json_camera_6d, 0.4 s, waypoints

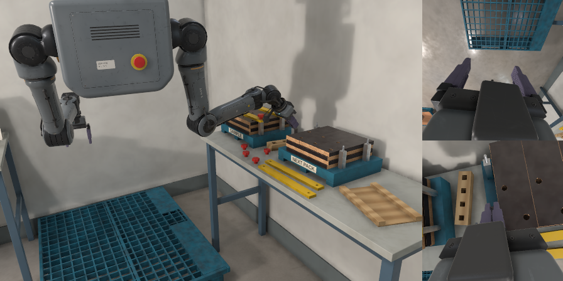R 389 -76 1579, 61 60 52, 45 28 -85, 6. L -636 9 1622, 5 94 34, 95 -15 27, 94. Base. Camera 1501, -5 -94 -34
{"right": {"position": [0.389, -0.076, 1.579], "rotation": [0.651, -0.753, 0.098, 0.453, 0.281, -0.846], "gripper": 0.006}, "left": {"position": [-0.636, 0.009, 1.622], "rotation": [-0.303, -0.308, 0.902, 0.952, -0.145, 0.270], "gripper": 0.094}, "base": [0.000, 0.000, 0.000]}

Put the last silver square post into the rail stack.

{"right": {"position": [0.390, -0.059, 1.585], "rotation": [0.651, -0.753, 0.098, 0.453, 0.281, -0.846], "gripper": 0.000}, "left": {"position": [-0.635, 0.009, 1.622], "rotation": [-0.303, -0.308, 0.902, 0.952, -0.145, 0.270], "gripper": 0.094}, "base": [0.000, 0.000, 0.000]}
